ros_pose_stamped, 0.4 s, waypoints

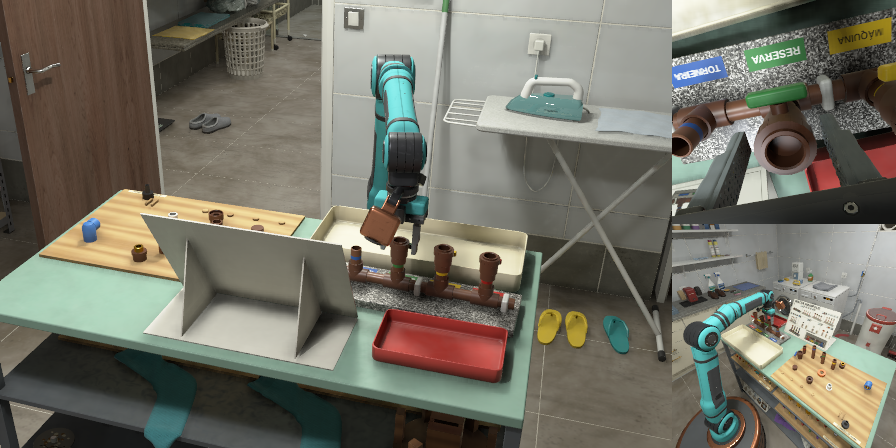R 534 487 995, 0 0 -100, -49 87 0, 59. Base. Camera 1664 1472 1811, -61 -65 -46, -73 68 2
pose: {position: {x: 0.5341, y: 0.4866, z: 0.9947}, orientation: {x: 0.251, y: -0.968, z: 0.000, w: 0.002}}
gripper: {position: 0.0590}
base: {forward: 0.0000, left: 0.0000, turn_left: 0.000}

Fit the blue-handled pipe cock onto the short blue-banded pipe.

pose: {position: {x: 0.5350, y: 0.4836, z: 1.0394}, orientation: {x: 0.247, y: -0.969, z: 0.000, w: 0.000}}
base: {forward: 0.0000, left: 0.0001, turn_left: 0.000}
